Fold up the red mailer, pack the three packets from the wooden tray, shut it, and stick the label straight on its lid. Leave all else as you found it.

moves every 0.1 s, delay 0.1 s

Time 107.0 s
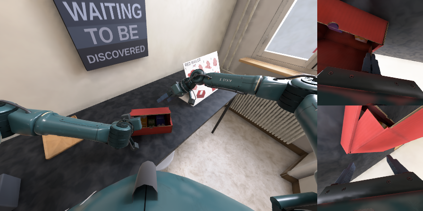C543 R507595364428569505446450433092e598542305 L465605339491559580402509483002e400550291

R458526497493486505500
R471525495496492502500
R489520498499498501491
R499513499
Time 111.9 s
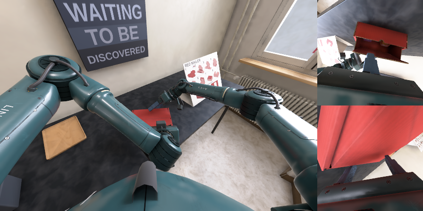C543 R494608362425565489461442429085e580556311 L501595322494557582400501492000e445530306

L498512511502499501500e508500499
L497514512e499502501
L497515513496499500500e494504501
L497516514491499500500
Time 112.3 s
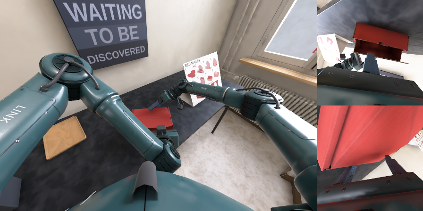C543 R494608363424565490460443428086e580556311 L501599323493552585400501492000e450530305

L497514513486499499500
L498510512483499499500
L498505512481499499500e472502500
L499503511481500499500
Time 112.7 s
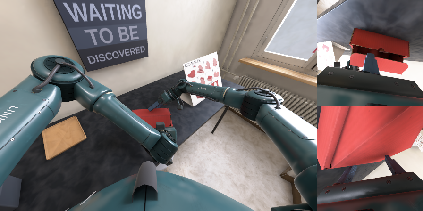C543 R494608362425565489461442428084e581556311 L501605326493567574400500491000e444530306

L499504510481500498500
L499504511481500498500
L499503512480500498500
L499503511480500499500
